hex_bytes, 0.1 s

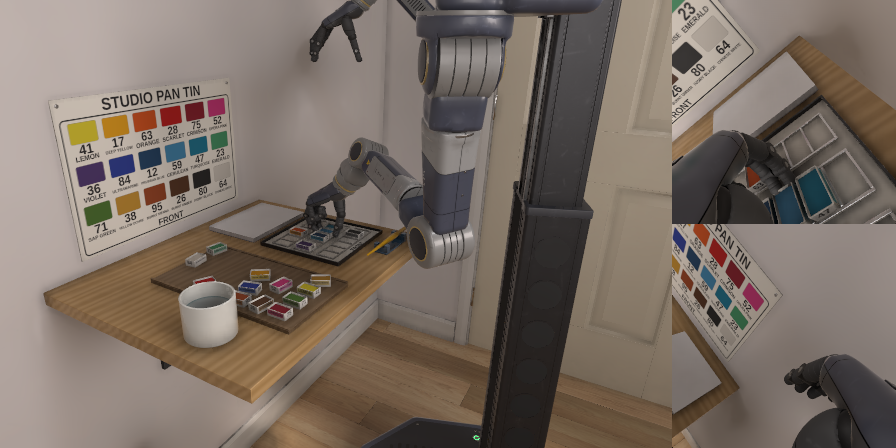R 1 86 1370, 0 100 0, -98 0 18, 96, tips 15 -12 123, 21 106 124, 4 106 125, -13 107 122, -28 104 102. L -24 473 1138, -2 100 2, 86 3 -51, 34, tips 15 -21 124, 24 -70 125, 6 -70 124, -10 -43 56, -22 -42 51. Base. Camera 495, 0 37 93, 100 0 0

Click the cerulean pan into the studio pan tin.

8008008008008008000008008008008008008008008008008008008008008008008058047C8800800800CAF7F08B58338097A981C8027B9818800800800800800800800800800
